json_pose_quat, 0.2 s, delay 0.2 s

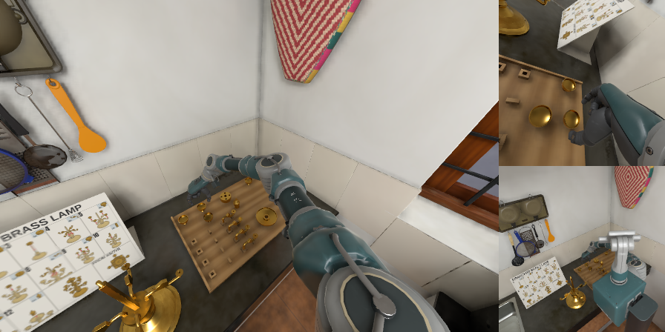R 670 -213 81, -1 1 -100, 41 91 0, 42, tips 15 8 124, 15 86 125, 6 43 74, -10 40 65, -21 39 59. Base. Head -40 38. Camera 122 -60 701, 60 -51 -62, -64 -77 0
{"arm": {"position": [0.670, -0.213, 0.081], "rotation": [0.005, -0.210, -0.978, -0.002], "gripper": 0.042, "thumb": [0.015, 0.008, 0.124], "index": [0.015, 0.086, 0.125], "middle": [0.006, 0.043, 0.074], "ring": [-0.010, 0.040, 0.065], "little": [-0.021, 0.039, 0.059]}, "base": [0.000, 0.000, 0.000], "head": [-0.697, 0.661]}

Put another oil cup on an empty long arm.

{"arm": {"position": [0.671, -0.212, 0.063], "rotation": [0.003, -0.212, -0.977, -0.001], "thumb": [0.014, 0.007, 0.124], "index": [0.015, 0.085, 0.125], "middle": [0.006, 0.044, 0.074], "little": [-0.021, 0.040, 0.059]}}
